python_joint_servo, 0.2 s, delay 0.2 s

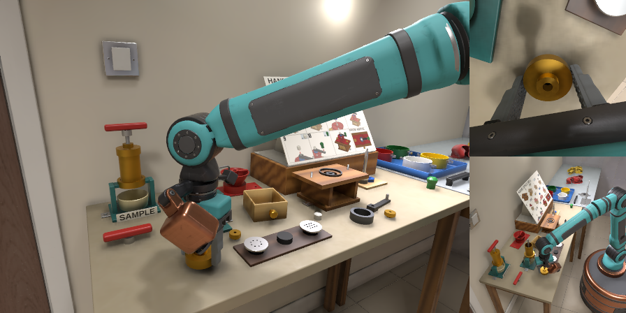R joints -69 12 100 0 68 -78, 307 652 22, 0 0 -100, -54 -84 0, 59. Camera -158 638 344, 96 -10 -27, -10 -99 1
arm.servo_j([-1.209, 0.209, 1.744, -0.001, 1.184, -1.357])
arm.gripper.move(0.059)

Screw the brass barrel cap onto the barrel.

arm.servo_j([-1.208, 0.176, 1.619, 0.002, 1.343, -1.745])
arm.gripper.move(0.049)
